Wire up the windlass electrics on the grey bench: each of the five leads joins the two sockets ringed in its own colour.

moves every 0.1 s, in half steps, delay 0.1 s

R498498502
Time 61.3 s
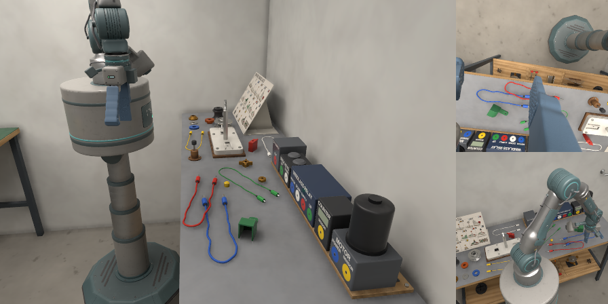C523 R427565466500600500501500600090e404428523

E510507
E536525
E569547
E597566
E608574
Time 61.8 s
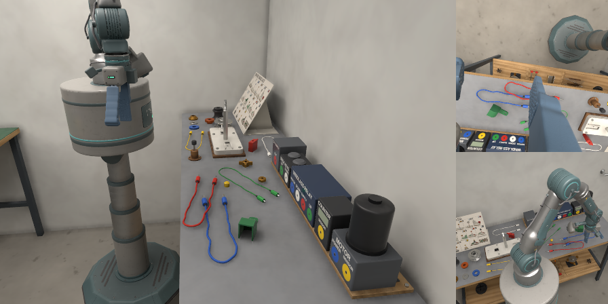C523 R427565466500600500501500600090e404428523

E599569
E571549
hold
hold
hold
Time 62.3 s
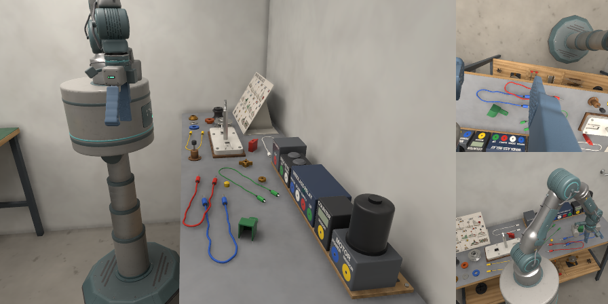C523 R427565466500600500501500600090e404428523

hold
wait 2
R498496506500498500460
R500490520500494498460
R502484538502486498460
R506476562506476496468
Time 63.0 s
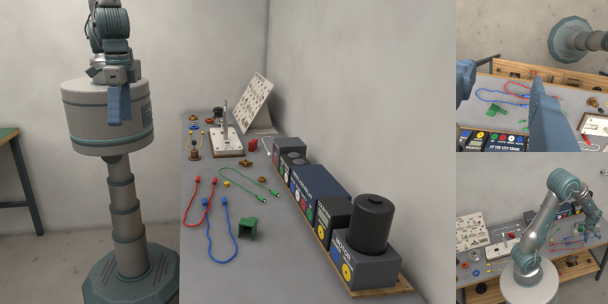C523 R428565467500600500499500600066e403427524

R511468580508468494500
R513462598509462495500
R513458609511456496500
R514458616511456496500
R514460616511458497500
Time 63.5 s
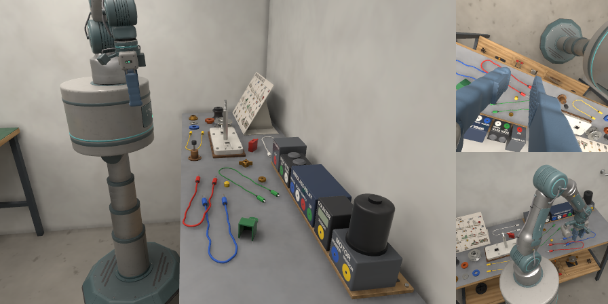C523 R431556490503600507468494595034e400419540

R514464617512460498500
R514464617514462498500
R514466619513464498500
R514468618512466501500
R513470619512468502500
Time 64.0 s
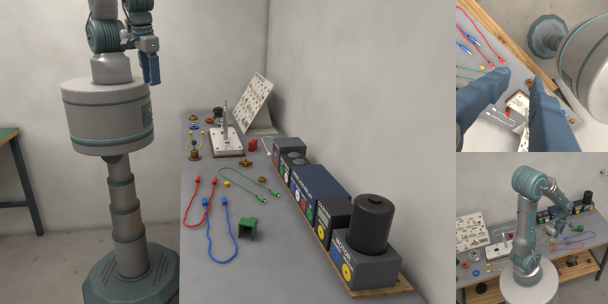C523 R435547521500599517436487576034e394413560

R513472618510468501500
R515472619510470502500
R514472619511472501500
R514474617511472502500
R512474617511472502500
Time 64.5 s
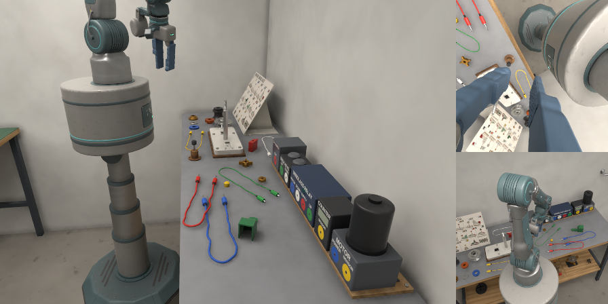C523 R439540553491597523417481552034e385412572

R513474618509472504500
R513474618508472502500
R514476617510474502500
R515478617510478503500
R516480617508480504500
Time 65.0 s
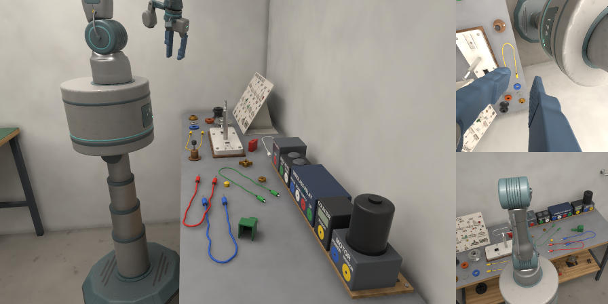C523 R443533585482595525407475528034e381412573

R516484619508480504500
R516486620507482504500
R515486620507484503500
R515488617507488503500
R514492611504490501500
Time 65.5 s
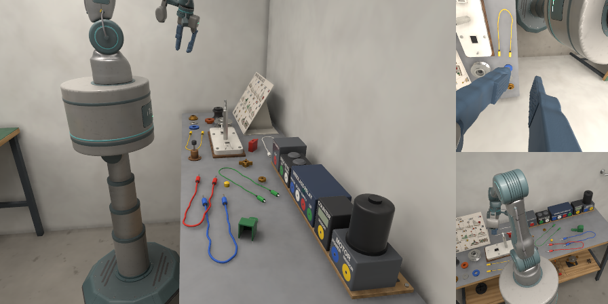C523 R448530617474594524405471509034e393413576

R512494595504492501500
R510494579504494501500
R508496557504496502500
R506496538
R502496518
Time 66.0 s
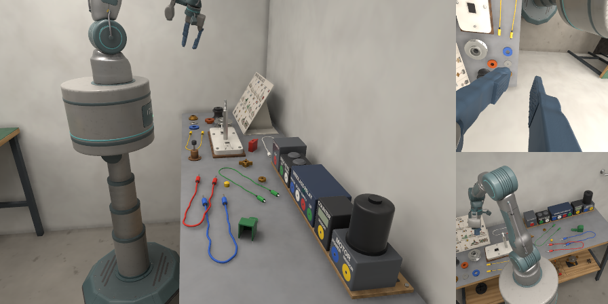C523 R451528641470593523405469501034e403415585

R498498504502500500500
R498498498
hold
hold
hold
R496496496
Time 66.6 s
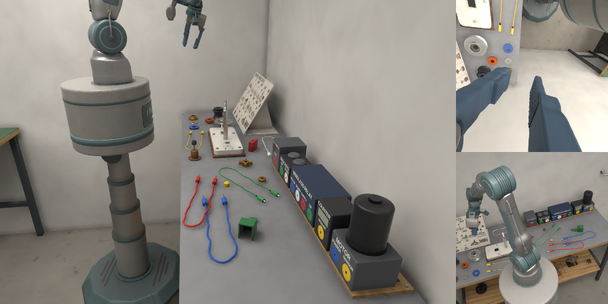C523 R451528644470592524405469500034e404415586

R495496494
hold
hold
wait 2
R498502498
R498510498e500514500
